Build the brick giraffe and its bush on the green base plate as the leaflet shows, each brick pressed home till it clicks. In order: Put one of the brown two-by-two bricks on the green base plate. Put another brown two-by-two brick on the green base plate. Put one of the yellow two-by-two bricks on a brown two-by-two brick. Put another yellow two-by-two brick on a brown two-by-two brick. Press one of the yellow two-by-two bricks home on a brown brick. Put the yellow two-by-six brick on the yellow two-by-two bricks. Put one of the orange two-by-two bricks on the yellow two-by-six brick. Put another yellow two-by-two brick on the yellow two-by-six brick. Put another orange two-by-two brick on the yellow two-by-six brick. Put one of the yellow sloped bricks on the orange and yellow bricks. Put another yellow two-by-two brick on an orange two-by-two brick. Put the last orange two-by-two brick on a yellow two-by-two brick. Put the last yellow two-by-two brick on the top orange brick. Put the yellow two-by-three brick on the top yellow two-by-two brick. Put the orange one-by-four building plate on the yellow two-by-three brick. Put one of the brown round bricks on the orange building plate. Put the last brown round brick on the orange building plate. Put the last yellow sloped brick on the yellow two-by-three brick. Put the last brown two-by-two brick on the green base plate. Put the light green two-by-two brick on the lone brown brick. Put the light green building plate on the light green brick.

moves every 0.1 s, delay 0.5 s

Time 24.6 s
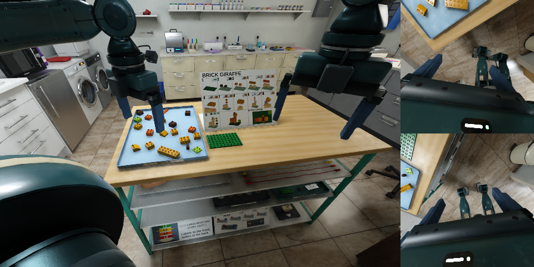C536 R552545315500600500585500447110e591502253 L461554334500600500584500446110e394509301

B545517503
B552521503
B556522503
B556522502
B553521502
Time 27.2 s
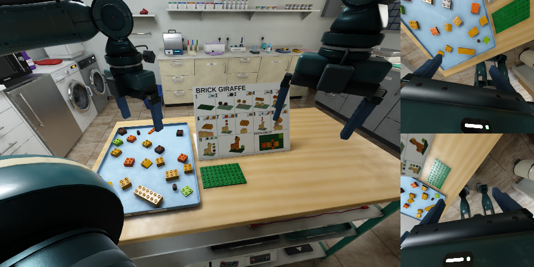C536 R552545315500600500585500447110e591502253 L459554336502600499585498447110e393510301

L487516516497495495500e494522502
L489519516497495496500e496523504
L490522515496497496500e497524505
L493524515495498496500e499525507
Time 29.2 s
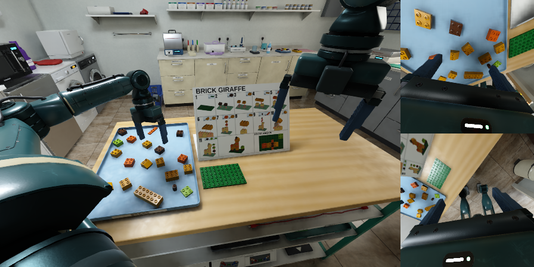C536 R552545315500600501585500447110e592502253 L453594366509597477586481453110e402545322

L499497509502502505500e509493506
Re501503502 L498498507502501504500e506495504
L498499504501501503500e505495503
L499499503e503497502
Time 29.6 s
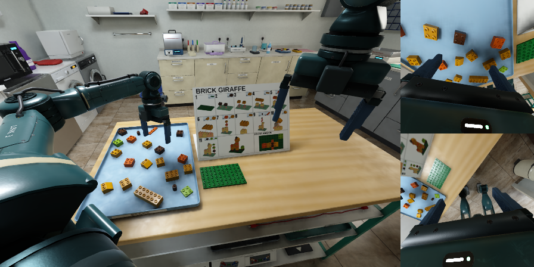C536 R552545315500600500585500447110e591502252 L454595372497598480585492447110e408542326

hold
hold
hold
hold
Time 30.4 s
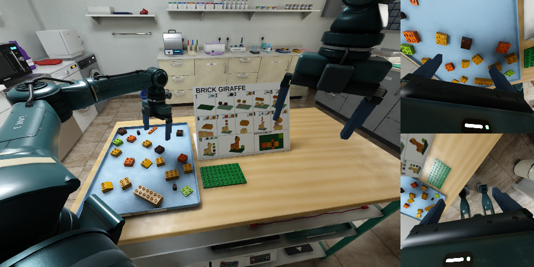C536 R552545315500600500585500447110e591502253 L453594376489598483583500444110e411539328

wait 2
L499513500500500500460
L499525500500500501460
L500527500500500501460
L501522500500500500460
L500512500501500499460
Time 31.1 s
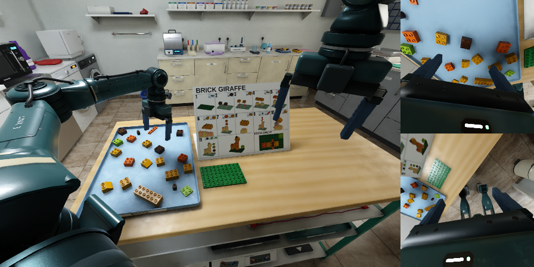C536 R552545315500600500585500447110e591502253 L453594375489598483583500444110e411539328

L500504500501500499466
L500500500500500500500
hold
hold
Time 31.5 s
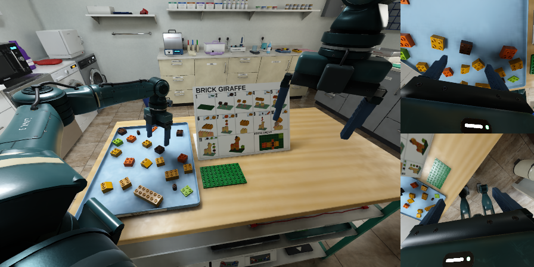C536 R552545315500600500585500447110e591502252 L453603375488598482583500445083e411541328

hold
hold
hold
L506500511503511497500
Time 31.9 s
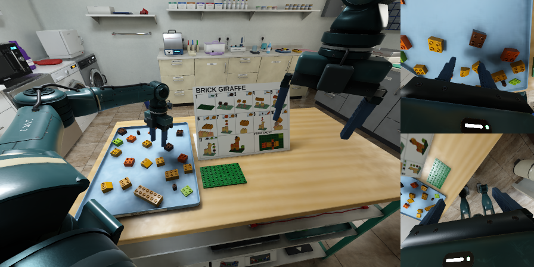C536 R552545315500600500585500447110e591502253 L453605376488598483583500445047e411542329

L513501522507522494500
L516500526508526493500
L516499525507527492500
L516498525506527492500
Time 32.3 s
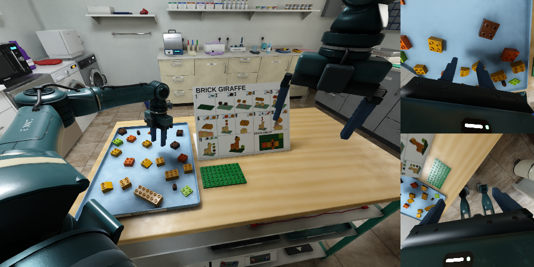C536 R552545315500600500585500447110e591502253 L453605376488598483583500445045e411542329

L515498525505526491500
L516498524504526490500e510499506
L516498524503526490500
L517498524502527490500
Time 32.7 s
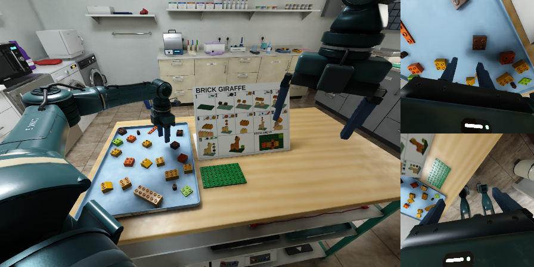C536 R552545315500600500585500447110e591502253 L459605386495600496558500418045e415542330

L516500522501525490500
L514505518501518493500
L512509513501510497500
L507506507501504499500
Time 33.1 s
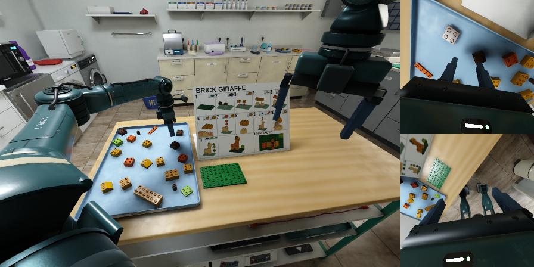C536 R552545315500600500585500447110e591502253 L465604395507600502527500404045e418543332

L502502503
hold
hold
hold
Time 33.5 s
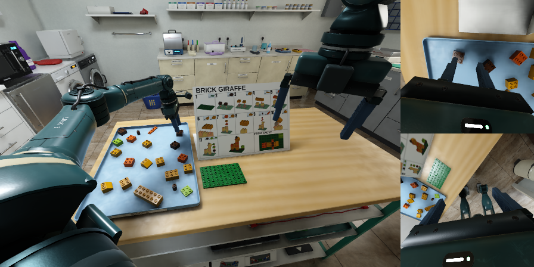C536 R552545315500600500585500447110e591502253 L472605404520598499495500400045e428545336

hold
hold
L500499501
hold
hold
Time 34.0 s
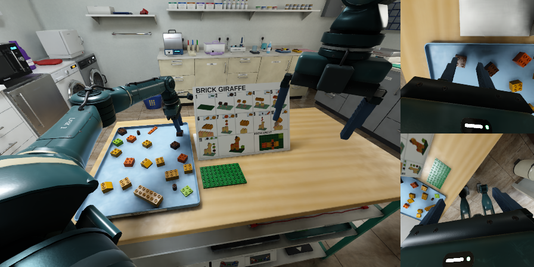C536 R552545315500600500585500447110e591502253 L473606405521598499494500400045e431546337

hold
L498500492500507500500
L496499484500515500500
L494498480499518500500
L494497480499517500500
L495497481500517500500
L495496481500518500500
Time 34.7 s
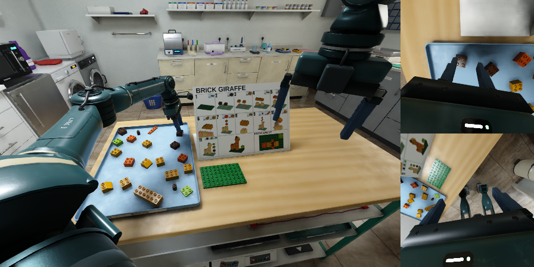C536 R552545315500600500585500447110e591502253 L473606405521598499494500400045e432546338

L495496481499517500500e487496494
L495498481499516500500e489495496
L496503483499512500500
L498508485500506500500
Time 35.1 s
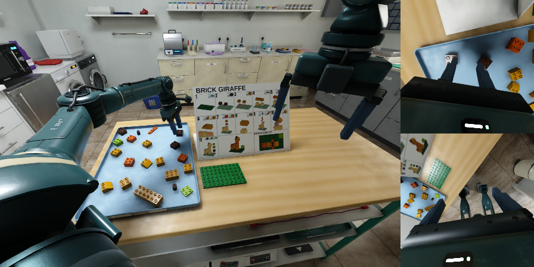C536 R552545315500600500585500447110e591502253 L471605398520598494470500405045e425546335

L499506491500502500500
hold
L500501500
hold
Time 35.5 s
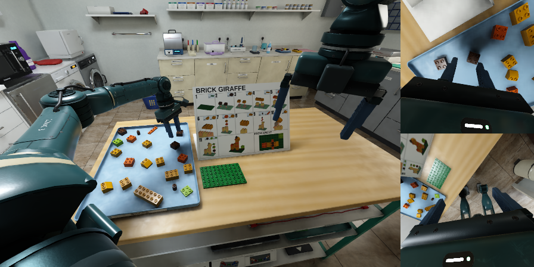C536 R552545315500600500585500447110e591502253 L469604390518598489447500415045e419544333

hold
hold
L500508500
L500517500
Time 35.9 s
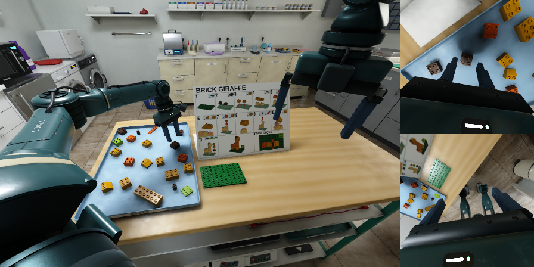C536 R552544315500600500585500447110e591502253 L468606386517598488442500419045e416545331

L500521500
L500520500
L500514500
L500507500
